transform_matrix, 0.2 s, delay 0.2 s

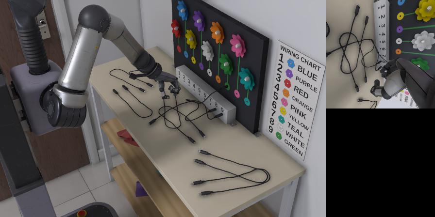R 475 -92 133, -3 -56 -83, 97 19 -16, 12, tips 14 22 91, 15 57 91, 5 37 62, -8 34 55. Base. Camera -104 -1130 1013, 36 70 -62, 87 -50 -6
matrix: -0.247 0.968 -0.031 0.475 0.805 0.187 -0.563 -0.092 -0.539 -0.164 -0.826 0.133; gripper: 0.012; thumb: 0.014 0.022 0.091; index: 0.015 0.057 0.091; middle: 0.005 0.037 0.062; ring: -0.008 0.034 0.055
base: 0.000 0.000 0.000

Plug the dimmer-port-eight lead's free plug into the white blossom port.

matrix: 0.317 0.903 -0.290 0.446 0.771 -0.423 -0.476 -0.071 -0.553 -0.073 -0.830 0.131; gripper: 0.013; index: 0.014 0.058 0.092; ring: -0.008 0.034 0.056
